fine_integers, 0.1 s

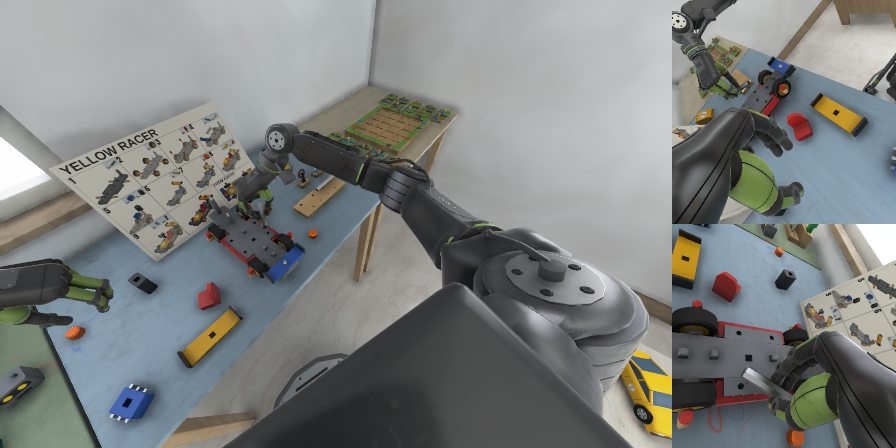R 552 -81 106, -1 0 -100, 20 98 0, 11, tips 16 32 124, 24 58 125, 6 58 125, -10 42 57, -22 41 51. L 426 269 179, 1 0 -100, -1 100 0, 38, tips 15 -20 124, 23 -73 126, 6 -73 125, -10 -40 66, -22 -39 59. Base. Camera 87 -39 583, 53 -33 -78, -53 -85 0
55228,-8120,10600,-3102,-31150,-12,1117,1551,3202,12422,2383,5812,12511,649,5825,12501,-972,4246,5656,-2171,4134,5136,42595,26936,17917,-194,31341,11,3801,1461,-2031,12423,2349,-7337,12552,628,-7328,12494,-975,-3999,6605,-2178,-3901,5914,0,0,0

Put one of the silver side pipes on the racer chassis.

53188,-2552,11581,2215,-31173,-146,38,1551,3902,12322,2283,5512,12411,627,5509,12379,-976,4264,5751,-2089,4133,5222,42595,26960,17929,-195,31339,-1,3827,1469,-2022,12424,2346,-7333,12554,624,-7259,12505,-978,-4005,6617,-2162,-3894,5909,-1,-5,-2
